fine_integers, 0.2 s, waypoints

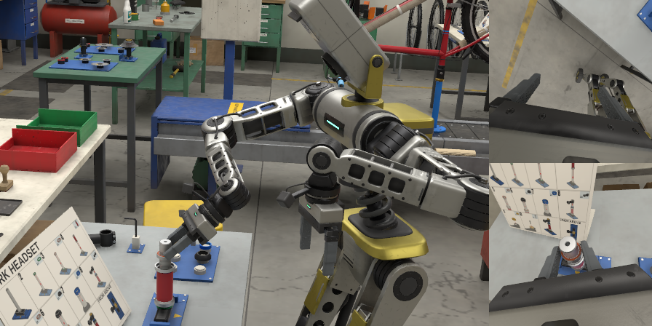R 527 28 903, 77 -1 -64, -1 -100 0, 39. L 300 380 1032, 0 0 -100, 0 -100 0, 110. Base. Camera 856 1611 1662, -29 -90 -31, -96 29 5
52750,2805,90291,28376,-150,13390,3923,30009,38020,103170,-31415,-6,-10,11000,0,0,0

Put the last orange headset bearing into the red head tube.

52766,2800,87751,28394,-133,13389,2923,30007,38016,103165,-31416,-6,-5,11000,-4,-2,3
